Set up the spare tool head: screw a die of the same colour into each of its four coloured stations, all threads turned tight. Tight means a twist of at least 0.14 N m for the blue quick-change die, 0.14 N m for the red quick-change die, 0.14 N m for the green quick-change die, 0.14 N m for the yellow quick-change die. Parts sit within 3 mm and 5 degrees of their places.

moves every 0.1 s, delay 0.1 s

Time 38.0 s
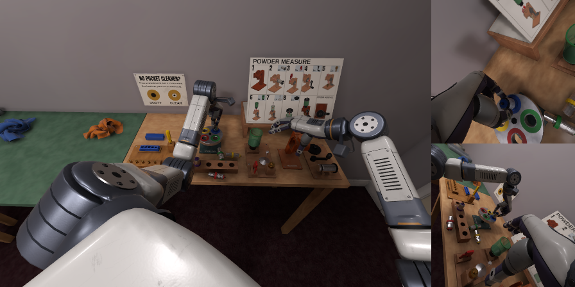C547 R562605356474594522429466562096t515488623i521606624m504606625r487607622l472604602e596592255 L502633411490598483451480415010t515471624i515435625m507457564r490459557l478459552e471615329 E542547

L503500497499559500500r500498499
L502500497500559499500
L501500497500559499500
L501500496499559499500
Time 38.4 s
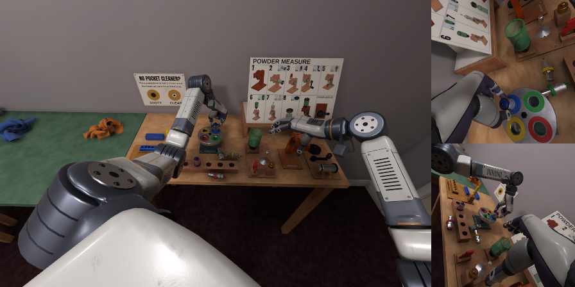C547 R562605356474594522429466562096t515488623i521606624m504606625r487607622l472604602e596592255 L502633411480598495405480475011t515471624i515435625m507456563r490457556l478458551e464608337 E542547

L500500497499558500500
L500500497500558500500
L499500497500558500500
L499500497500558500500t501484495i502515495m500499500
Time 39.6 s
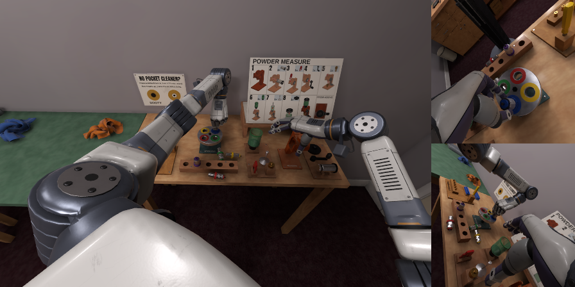C547 R562605356474594522429466562096t515488623i521606624m504606625r487607622l472604602e596592255 L502633410501598520508480598012t515472624i516436625m507455563r490457556l478458551e472580353 E542547

L499500500500500500500
hold
hold
Lt501489497i501510497
L500499500500496500500t500498500i500502500
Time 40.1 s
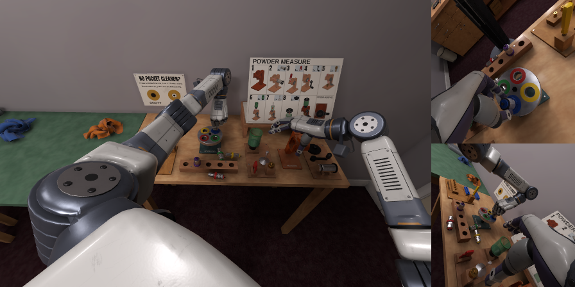C547 R562605356474594522429466562096t515488623i521606624m504606625r487607622l472604602e596592255 L502633410501598520509480598012t515472624i516436625m507455563r490457556l478458551e472579353 E542547

L500499500500481500500t500502500i500498500
L501498500501465500500t500504500i500496500
L502499501501452500500
L502499501500446500500i500498500
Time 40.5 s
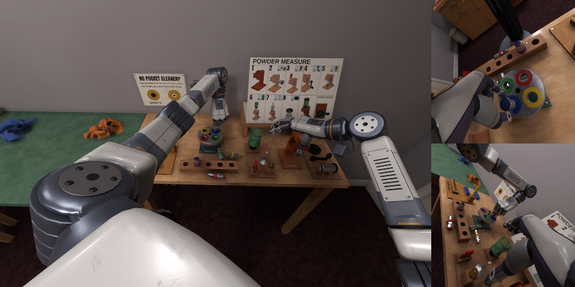C547 R562605356474594522429466562096t515488623i521606624m504606625r487607622l472604602e596592255 L502633410495598520478480595016t515475625i515433626m507455563r490457556l478458551e471581353 E542547

L502499501500442499500t501500500m500501505r500501502l500501501
L501499501500441499500t500499500m500501506r500502506l501502505e467526488
L501500502500441500500m499500506r500502504l500502504
L501500502500441500500m499500506r500501507l501502506
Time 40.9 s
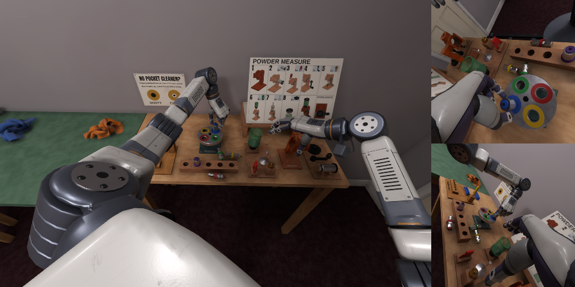C547 R562605356474594522429466562096t515488623i521606624m504606625r487607622l472604602e596593255 L502632410483598510417480552017t515476625i515432626m507456567r490459559l478460554e461589350 E542547

L501500502500442500500m500500502r500501505
L500500502500441500500m500500502r500501505l501500504
L499500502500441499500m500500502r500500502l500500502e486525480
L499500501500441499500r500500501
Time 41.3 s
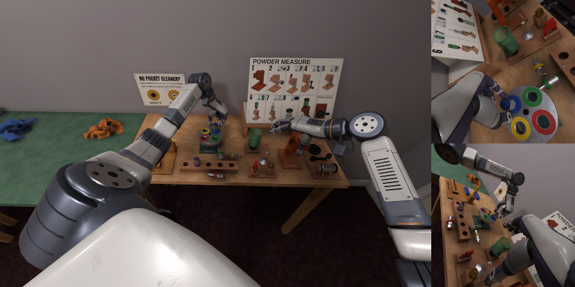C547 R562605356474594522429466562096t515488623i521606624m504606625r487607622l472604602e596593255 L502632411480598495405479477017t515475625i516431626m506456571r490460565l479461559e451599343 E542547

L499500501500441500500m500500502
L500500501500442500500m500500502
L499501501500441500500
L499501501500442500500
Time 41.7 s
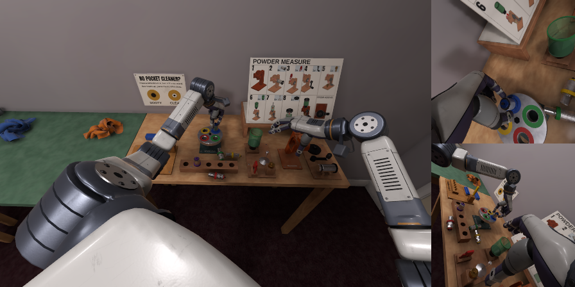C546 R562605356474594522429466562096t515488623i521606624m504606625r487607622l472604602e596593255 L502632411490598482451480415017t515475625i516431626m506456574r490460566l478461559e450607336 E542547

L499501500500441500500
L499500500500441501500
L499500499499441501500
L499500499499442501500
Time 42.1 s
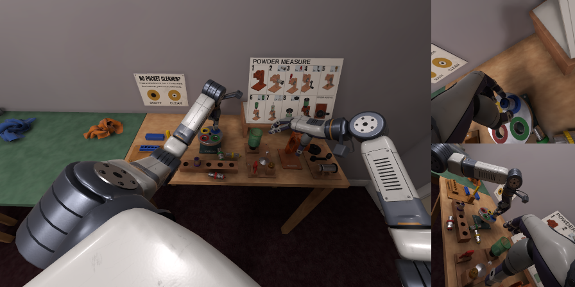C546 R562605356474594522429466562096t515488623i521606624m504606625r487607622l472604602e596592255 L501633411506598481527480406017t515475625i516431626m506456574r490460566l478461559e459611334 E542547

L499500498499442500500
L499501498499442501500
L500501498499446501500e545487503
L500501499500451501500e556485498
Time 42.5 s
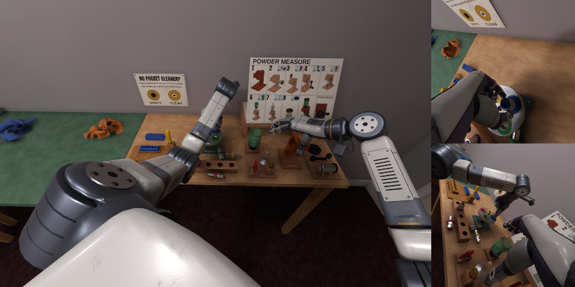C547 R562605356474594522429466562096t515488623i521606624m504606625r487607622l472604602e596592255 L501633411518598491586480453017t515475625i516431626m506456574r490460566l478461559e474610334 E542547

L501501498499455500500e560480495
L502502496499457500500t500499500e555474498
L503501496499466501500e537475502
L503501498499481501500e519484503
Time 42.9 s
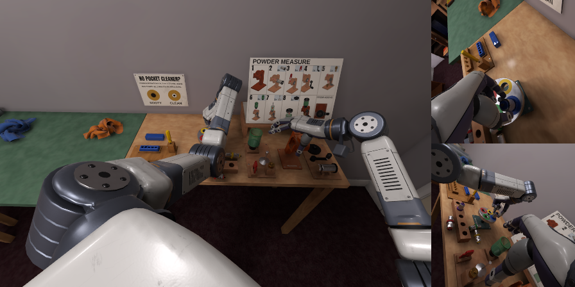C546 R562605356474594522429466562096t515488623i521606624m504606625r487607622l472604602e596592255 L501633411521598503597479511017t515475625i516431626m506456574r490460566l478461559e495603334 E542547

hold
hold
hold
Lt500494500i499505500
L500500500500501500500
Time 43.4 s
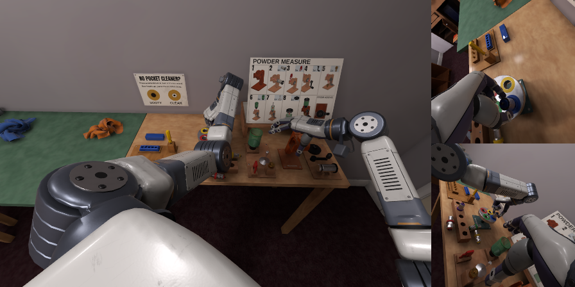C547 R562605356474594522429466562096t515488623i521606624m504606625r487607622l472604602e596592255 L501633411519598505596480521016t515475625i516431626m506456574r490460566l478461559e500599334 E542547

L500500500500502500500t500494500i500506500
L500500500500505500500t501496499i501505499
L500500501500519500500t501490497i502511497m500500498r500500498l501499499
L500501502500535500500t502483494i503517494m500500497r500500497l501500497
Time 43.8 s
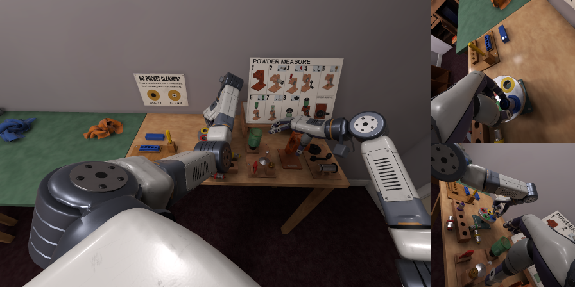C547 R562605356474594522429466562096t515488623i521606624m504606625r487607622l472604602e596592255 L501633411520598504596480518012t515472625i515434626m506456574r490460566l478461559e500599334 E542547

L500500502500548500500t501482494i503518494
L501500502500554500500t501481494i503519494m500500497r500500497l501500497
L501500502500558500500m500500497r500500497
L502500502500559500500m500500497l501499498
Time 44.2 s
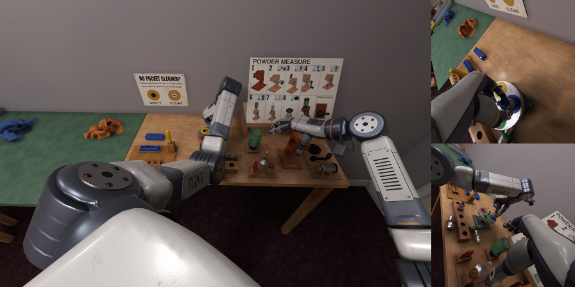C546 R562605356474594522429466562096t515488623i521606624m504606625r487607622l472604602e596592255 L501633411518598493591480463010t515471624i515435626m506456571r490460563l479461556e494608329 E542547

L502500502500558500500m500500497r500500497l500500498
L502500501500558500500
L503500501500558499500m500500497r500499497l500500498e466508502
L503500500500559499500
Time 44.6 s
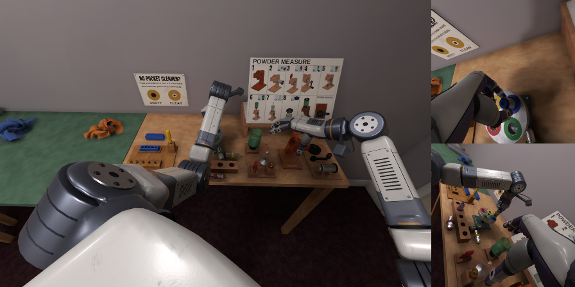C546 R562605356474594522429466562096t515488623i521606624m504606625r487607622l472604602e596592255 L502633411507598482537480409010t515471624i515435626m507456567r490460559l479460554e483615326 E542547

L503500500500558500500m500500497l500499498
L503500499500558500500
L503500499499558500500m500499498r499499499l500499499
L503500498499558499500
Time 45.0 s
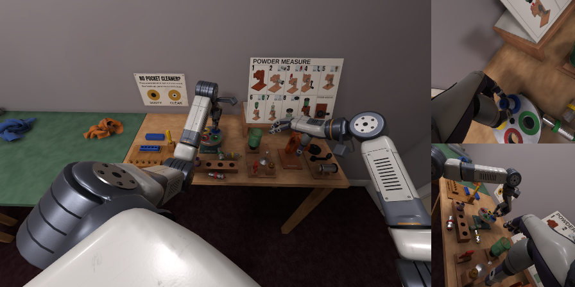C547 R562605356474594522429466562096t515488623i521606624m504606625r487607622l472604602e596592255 L502633411491598482460480411011t515471624i515435626m507456564r490459557l479460552e470615329 E542547

L502500498499558499500
L502500497499559499500m500500499r500499499l500499499
L501500497499559500500e498474523
L501500497500559500500
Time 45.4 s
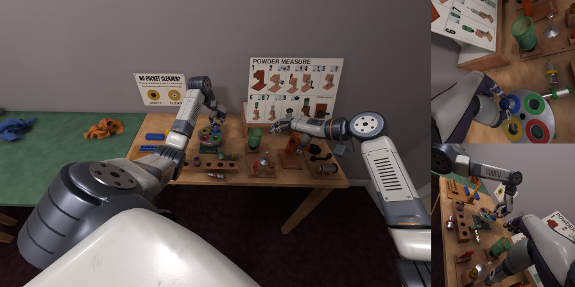C547 R562605356474594522429466562096t515488623i521606624m504606625r487607622l472604602e596592255 L502633411481598493408479466011t515471624i515435626m507455563r490458557l478459551e464608337 E542547

L501500497500558500500
L500500497500558500500
L499500498499558500500
L499500498499559500500
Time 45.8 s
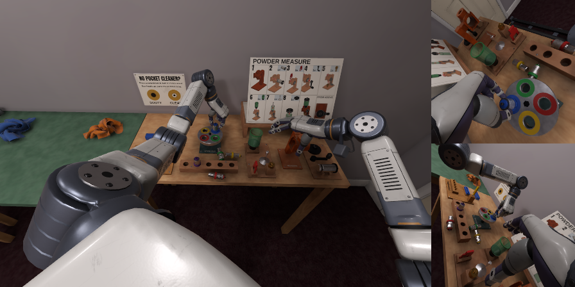C547 R562605356474594522429466562096t515488623i521606624m504606625r487607622l472604602e596592255 L502633411481598509412479542011t515472624i515436625m507455562r490458556l478458551e465596346 E542547

L499500498500558500500
L498500498500557500500
L498500499500552500500e510478508
L498500500500544500500e503482507
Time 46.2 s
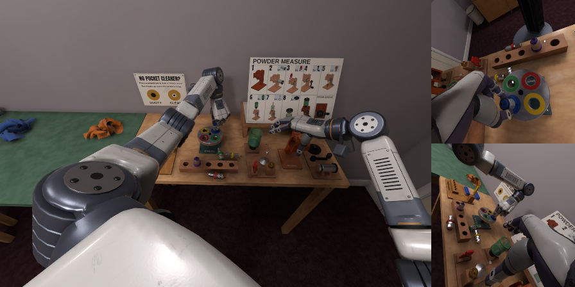C547 R562605356474594522429466562096t515488623i521606624m504606625r487607622l472604602e596592255 L502633410493598519468480593011t515472625i515436625m507455562r490458556l478458551e472584352 E542547

L499500500500527500500
L499500500500511500500
L500500500
hold
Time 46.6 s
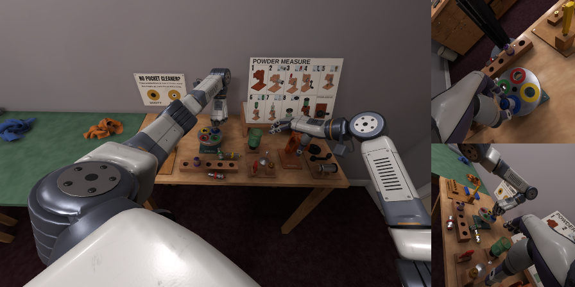C547 R562605356474594522429466562096t515488623i521606624m504606625r487607622l472604602e596592255 L502633410502598519508480598011t516471625i515436626m507455562r490458556l478458551e473580353 E542547

hold
Lt500490498i501509498
L500499500501496500500t500499500i500500501
L501499500501481500500t500502500i500498500
L502499500500464500500t500504500i500496500
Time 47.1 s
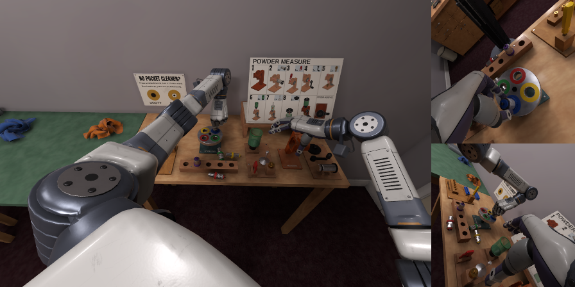C547 R562605356474594522429466562096t515488623i521606624m504606625r487607622l472604602e596592255 L502633410501598520507480598012t515472625i515435626m507455562r490458556l478458551e472580353 E542547

L502499501500451500500i500497499
L502499501500444500500
L501499501500441500500t500500499m500501503r500501502l500501501e469524490
L501499501500440499500t500499500m500502507r500503503l501502505
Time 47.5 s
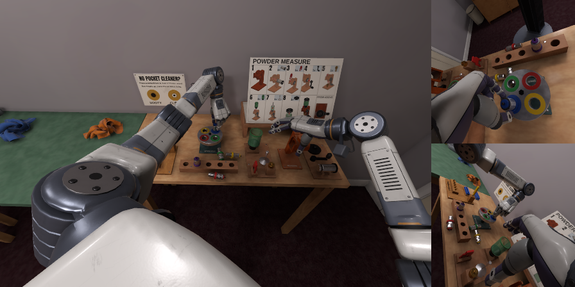C547 R562605356474594522429466562096t515488623i521606624m504606625r487607622l472604602e596592255 L502633410489598517450480584018t515476625i515431626m507455562r490458556l478458551e467584352 E542547

L500500502500440499500t500499500m500501508r500502506l500501504
L500500502500439499500m500501507l501502504
L500500502500440500500i500501500m500500505r500500503l500501505
L501500502500440500500m500500502r500500502e484527478
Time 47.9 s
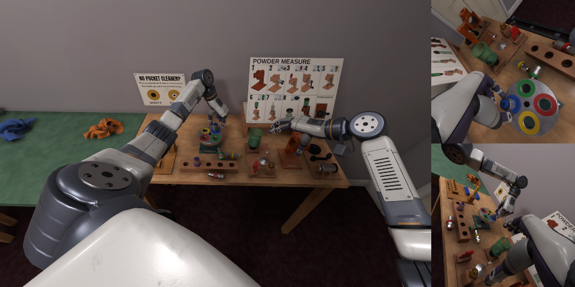C547 R562605356474594522429466562096t515488623i521606624m504606625r487607622l472604602e596592255 L502633411480598504404480521016t515475625i515431625m507457570r490460561l478460555e455595346 E542547

L500500502500440500500m499499502r500500502
L500500501500440500500r500500502
L499500501500440500500r500500502l501500501
L499500501500440500500m500500501r500500502
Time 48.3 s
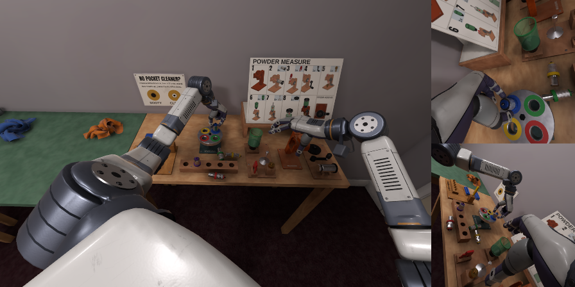C546 R562605356474594522429466562096t515488623i521606624m504606625r487607622l472604602e596593255 L502633411483598488419479444016t515475625i515432625m506457573r490460564l478461559e451605338 E542547

L499500501500440500500e518516488
L499501501500440500500
L499501500500440500500
L498500500500440500500
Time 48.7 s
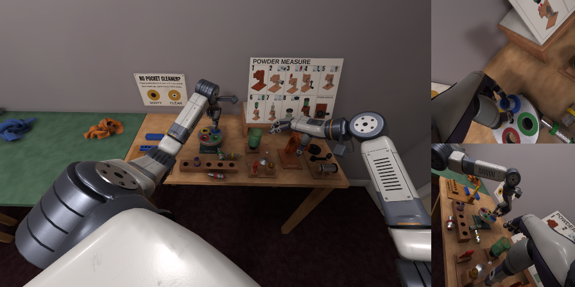C546 R562605356474594522429466562096t515488623i521606624m504606625r487607622l472604602e596593255 L502633411498598480486480403016t515475625i515432625m506457574r490460566l479461560e456611333 E542547

L499500499500440501500
L499501498499440501500
L500501498499440501500
L500502498499441500500
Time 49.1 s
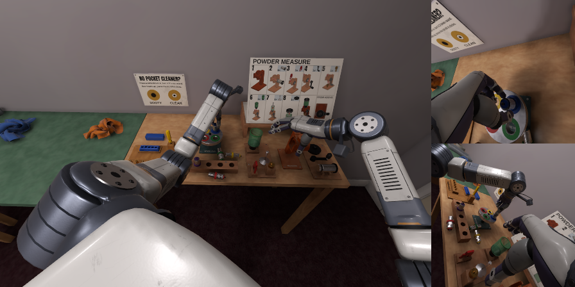C546 R562605356474594522429466562096t515488623i521606624m504606625r487607622l472604602e596592255 L501633411513598485561480424016t515475625i515432625m506457574r490460566l479461560e470612333 E542547

L500501498499446500500e546483504
L500501498499455501500e550481499
L502501498499473501500
L502501498499489501500
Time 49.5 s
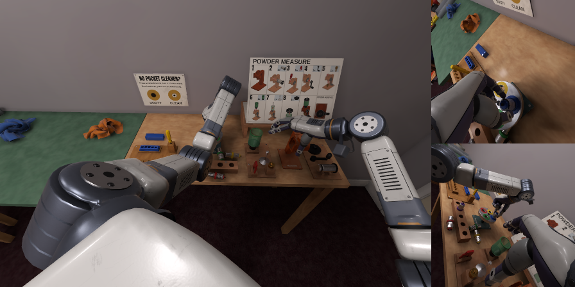C547 R562605356474594522429466562096t515488623i521606624m504606625r487607622l472604602e596592255 L501633411521598498597479485016t515475625i515432625m506457574r490460566l479461560e488606334 E542547

hold
hold
hold
L501499500500501500500t500494500i500505500
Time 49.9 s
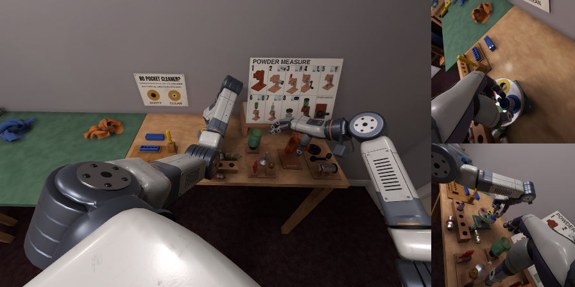C547 R562605356474594522429466562096t515488623i521606624m504606625r487607622l472604602e596593255 L501634411520598499598480494016t515475625i515432625m506457574r490460566l479461560e491605334 E542547

hold
L501500500500502500500t500494500i500505500
L500500500500505500500t500494498i501507498
L500500501500520500500t501481494i503520493m500500498r500499498l500500498
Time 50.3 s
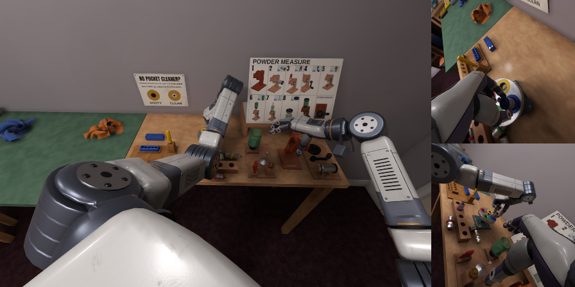C546 R562605356474594522429466562096t515488623i521606624m504606625r487607622l472604602e596593255 L501634411520598499598480493012t515472625i515433626m506457574r490460566l479461560e491605334 E542547

L500501501500536500500t503469487i506532486m500500497r500500497
L501500501500546500500t503466485i506534484m500500497l501500497
L501500501500549500500m500500497r500500497l501499497
L501500502500549500500i507534484m500500497r500500497
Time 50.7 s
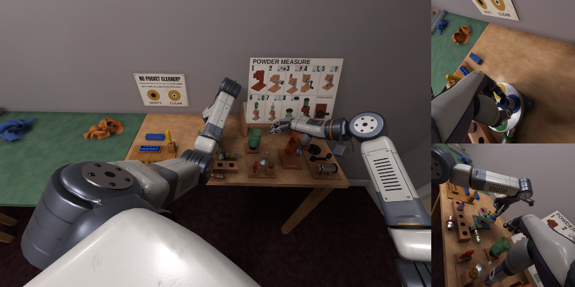C547 R562605356474594522429466562096t515488623i521606624m504606625r487607622l472604602e596593255 L501634411517598491587480455009t516470624i515435625m506457572r490460563l479461558e485610331 E542547

L501500501500548499500m500500497l500500498
L502500501500548499500m500500497r500500497l500500498
L502500501500548500500
L502500501500549500500m500500497r500499497l500499498
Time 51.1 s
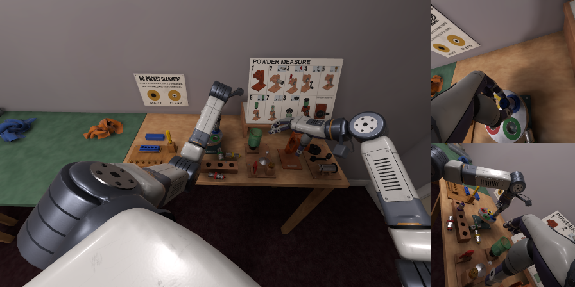C546 R562605356474594522429466562096t515488623i521606624m504606625r487607622l472604602e596593255 L502634411508598482540480411009t516470624i515435625m506456568r490460560l479461555e474615329 E542547

L502500500499549500500
L502500500499548499500m500500497l500499498
L502500500499548499500
L502500500500548499500m500499498r499499499
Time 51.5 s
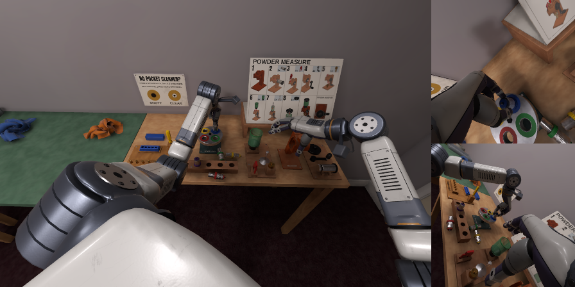C547 R562605356474594522429466562096t515488623i521606624m504606625r487607622l472604602e596593255 L502634411495598481476480405009t515470624i515435625m506456565r490459557l479459553e464614330 E542547

L502500499500549500500
L502500499500549500500t503466485m500499499l500499499
L502500499499549500500r500499499
L502500498499549500500
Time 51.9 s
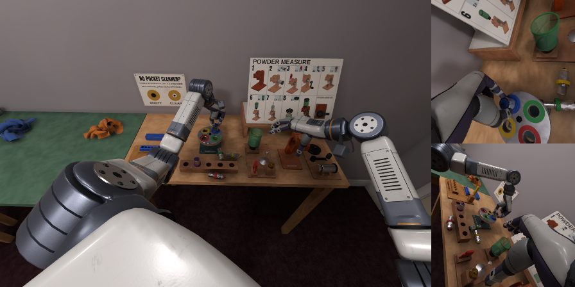C546 R562605356474594522429466562096t515488623i521606624m504606625r487607622l472604602e596593255 L502634411484598488423480440010t515470624i515435625m506455563r490458557l478459552e457610335 E542547

L502500498500549500500
L502500498500549500500
L501500498500547500500
L501500498500536500500
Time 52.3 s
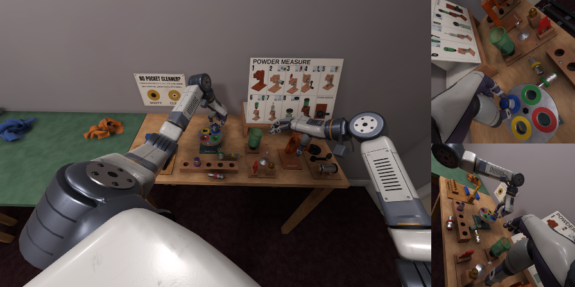C547 R562605356474594522429466562096t515488623i521606624m504606625r487607622l472604602e596593255 L502634411480598501402480501010t515470624i515436625m506455563r490458556l478458551e458601342 E542547

L501500499500525500500
L501500499500518500500
L501500499500516501500
L501500499500516501500
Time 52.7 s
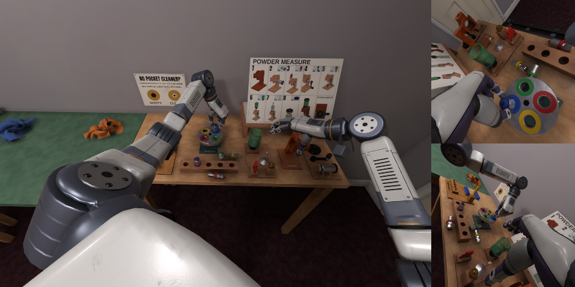C547 R562605356474594522429466562096t515488623i521606624m504606625r487607622l472604602e596593255 L502634411482598508410481539010t516470624i515436625m506455563r490458556l478458551e461595347 E542547

L502500499500516501500
L501500499500516501500
L501500499500517501500
L501500499500516501500
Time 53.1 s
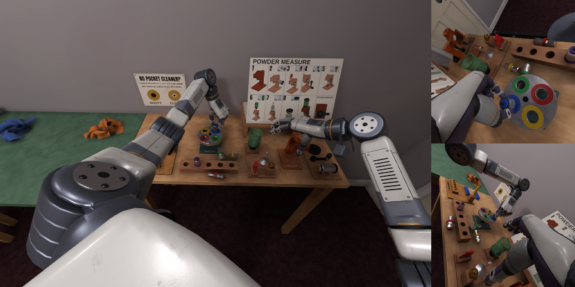C547 R562605356474594522429466562096t515488623i521606624m504606625r487607622l472604602e596593255 L502634411484598512421480558010t516470624i515436625m506455563r490458556l478458551e463591349 E542547

L501500499500515500500
L501500499500510500500
hold
hold
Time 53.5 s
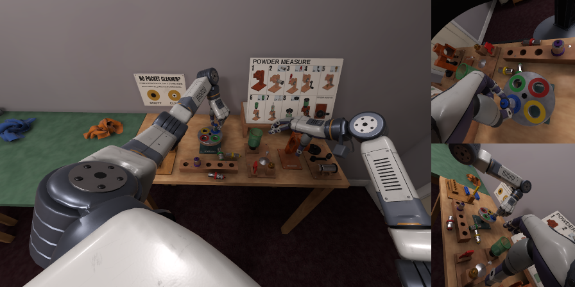C547 R562605356474594522429466562096t515488623i521606624m504606625r487607622l472604602e596593255 L502634411487598514434481572010t518470625i515436625m506455563r490458556l478458551e466588350 E542547

Lt499466485r500499500
hold
L501500499500504501500
L501500498500510501500
L501500498500515501500
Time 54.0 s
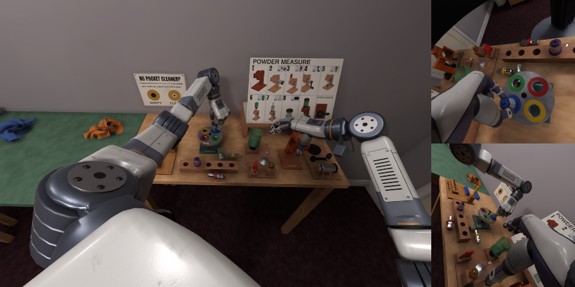C547 R562605356474594522429466562096t515488623i521606624m504606625r487607622l472604602e596593255 L502634411488598515437481575010t518470625i515436625m506455563r490457556l478458551e466587351 E542547

L501500498501517501500t498465484
L501500498500517501500
L500500498500518501500
L500500499500514500500
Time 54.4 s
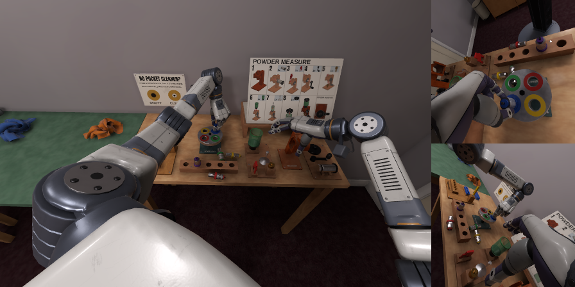C547 R562605356474594522429466562096t515488623i521606624m504606625r487607622l472604602e596593255 L502634411491598517455480587010t519470625i515436625m506455563r490457556l478458551e469585352 E542547

L500500499500508500500t496466484
hold
hold
Lt496474490i505526490
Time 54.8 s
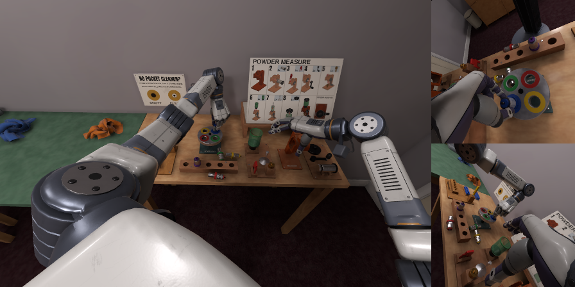C547 R562605356474594522429466562096t515488623i521606624m504606625r487607622l472604602e596593255 L502634411494598518463481591010t520470624i515436625m506455563r490457556l478458551e470583352 E542547

L501499499t498491498i502509498
L505496500502498502500t500501500i499499500
L510493502504493502500t500503500i497497500
L518490502507486501500t500504500i498495500
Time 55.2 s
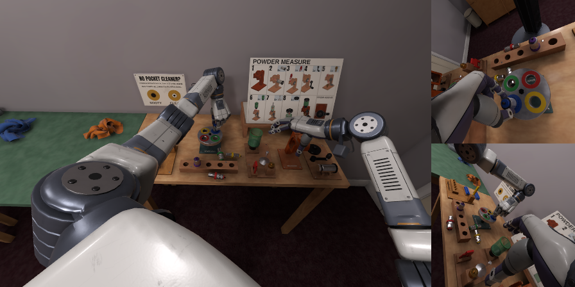C547 R562605356474594522429466562096t515488623i521606624m504606625r487607622l472604602e596593255 L503633411492598519462479590013t520473625i516435626m506455563r490457556l478458551e470583352 E542547

L523489500508479501500t497508500i499492500m500501505r500502503l500502504
L527491493509469501500t496506500i499495500m500501506r500503504l500501503
L529494487510459501500t496503500m500500506r500501505l501502506e494535482
L525501482510453499500m500500506r500501503l501500503
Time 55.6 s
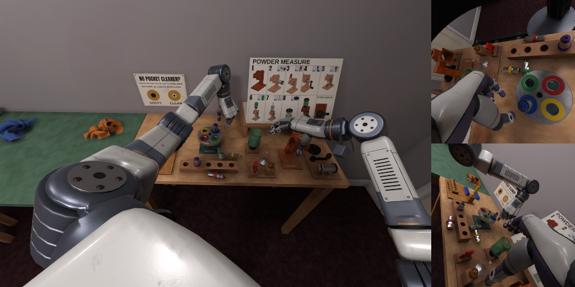C547 R562605356474594522429466562096t515488623i521606624m504606625r487607622l472604602e596593255 L512629410483595526435469570022t517479625i515428626m506456567r490459559l478460554e469588350 E542547

L519506481509451497500m500500506l500500503
L512511480509450495500t499500500m500501504r500500502l500500502
L507514480509450494500m500500502r500500502
L504516480509451493500r500500502e492540463
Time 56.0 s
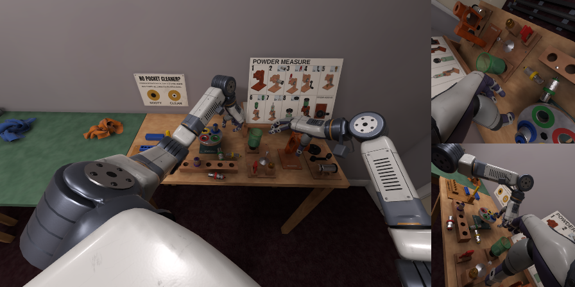C547 R562605356474594522429466562096t515488623i521606624m504606625r487607622l472604602e596593255 L518632402470593522406467510022t516479625i515428626m506457573r490460562l478460558e465604340 E542547

L503517480510452492500r500500502l501500501e497538460
L503518481510454492500r500500502
L502517483509458492500r500500502
L502513488507468494500l500501501
